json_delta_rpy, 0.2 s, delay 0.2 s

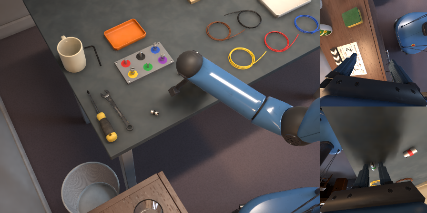R 93 -634 18, -45 -1 -89, 2 -100 0, 29. L 451 -77 150, 14 -17 -97, -80 56 -22, 94. Camera 624 -273 989, -32 -35 -88, -76 65 2

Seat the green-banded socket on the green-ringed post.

{"right": {"position": {"x": 0.1, "y": 0.0, "z": -0.4}, "grip": 0.03}}
